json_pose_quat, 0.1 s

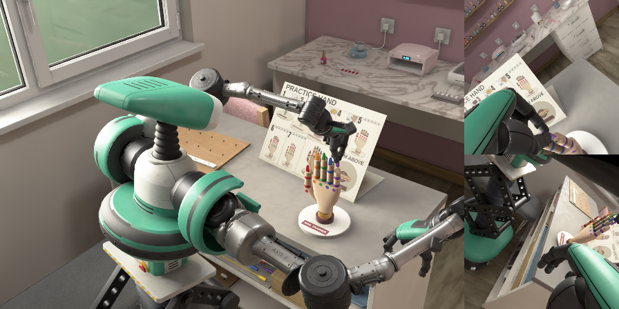R 329 -529 175, 1 0 -100, -6 100 0, 65, tips 15 7 124, 24 87 126, 7 87 125, -10 41 66, -21 39 60. L 477 -202 255, 5 0 -100, -99 -13 -5, 0, tips 15 -41 124, 16 -54 125, 6 -45 63, -10 -43 56, -22 -41 51. Base. Camera -523 -958 1037, 54 66 -52, 75 -65 -5
{"right": {"position": [0.329, -0.529, 0.175], "rotation": [0.006, -0.032, 0.999, 0.002], "gripper": 0.065, "thumb": [0.015, 0.007, 0.124], "index": [0.024, 0.087, 0.126], "middle": [0.007, 0.087, 0.125], "ring": [-0.010, 0.041, 0.066], "little": [-0.021, 0.039, 0.060]}, "left": {"position": [0.477, -0.202, 0.255], "rotation": [0.019, -0.750, 0.661, -0.019], "gripper": 0.000, "thumb": [0.015, -0.041, 0.124], "index": [0.016, -0.054, 0.125], "middle": [0.006, -0.045, 0.063], "ring": [-0.010, -0.043, 0.056], "little": [-0.022, -0.041, 0.051]}, "base": [0.000, 0.000, 0.000]}

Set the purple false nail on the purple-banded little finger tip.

{"right": {"position": [0.330, -0.529, 0.175], "gripper": 0.066, "middle": [0.007, 0.088, 0.125], "little": [-0.021, 0.039, 0.059]}, "left": {"position": [0.475, -0.201, 0.253], "rotation": [0.036, -0.761, 0.648, -0.025], "thumb": [0.017, -0.050, 0.121], "index": [0.017, -0.046, 0.122], "middle": [0.006, -0.045, 0.062], "ring": [-0.011, -0.042, 0.056], "little": [-0.021, -0.040, 0.052]}}
